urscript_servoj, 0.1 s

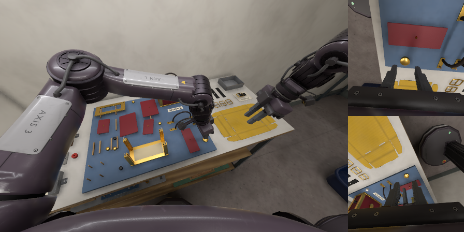R joints 143 70 -132 110 -79 33 44, 435 -302 214, 2 34 -94, -100 8 0, 27. L joints 102 -1 -106 88 -60 8 109, 443 -143 88, 7 -24 -97, 95 30 0, 39. Torso joints 740. Base. Head 0 50. Camera 133 -4 586, 64 0 -77, 0 -100 0
servoj([2.4901, 1.2283, -2.3094, 1.9181, -1.3709, 0.5684, 0.7629]) # right
rq_move(193) # right
servoj([1.7744, -0.0118, -1.8539, 1.5360, -1.0390, 0.1334, 1.9012]) # left
rq_move(166) # left
set_torso([0.740])
set_base([0.000, 0.000, 0.0000])
set_head([0.0013, 0.8716])

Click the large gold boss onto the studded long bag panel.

servoj([2.4898, 1.2280, -2.3088, 1.9197, -1.3701, 0.5685, 0.7649]) # right
servoj([1.7364, -0.0597, -1.8741, 1.4797, -1.0161, 0.1099, 1.8907]) # left
set_base([0.000, 0.000, 0.0003])
